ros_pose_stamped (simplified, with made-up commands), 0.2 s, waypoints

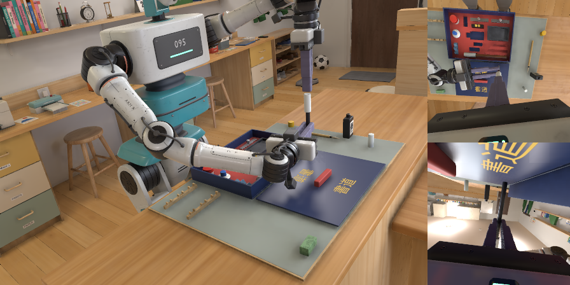R 521 109 124, -18 98 0, -98 -18 0, 11. L 520 118 246, -1 0 -100, -21 98 0, 0. Base. Camera 1000 -792 554, -64 66 -41, 75 65 -14
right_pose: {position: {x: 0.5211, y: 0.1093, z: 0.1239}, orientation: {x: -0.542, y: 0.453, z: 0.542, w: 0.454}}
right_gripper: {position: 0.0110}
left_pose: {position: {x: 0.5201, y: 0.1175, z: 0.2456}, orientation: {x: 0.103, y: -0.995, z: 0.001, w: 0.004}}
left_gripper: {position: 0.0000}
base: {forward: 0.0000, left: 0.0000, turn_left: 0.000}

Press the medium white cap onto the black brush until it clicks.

right_pose: {position: {x: 0.5211, y: 0.1093, z: 0.1237}, orientation: {x: -0.542, y: 0.454, z: 0.542, w: 0.454}}
right_gripper: {position: 0.0000}
left_pose: {position: {x: 0.5201, y: 0.1175, z: 0.2447}, orientation: {x: 0.103, y: -0.995, z: 0.001, w: 0.004}}
left_gripper: {position: 0.0001}
base: {forward: 0.0000, left: -0.0001, turn_left: 0.000}
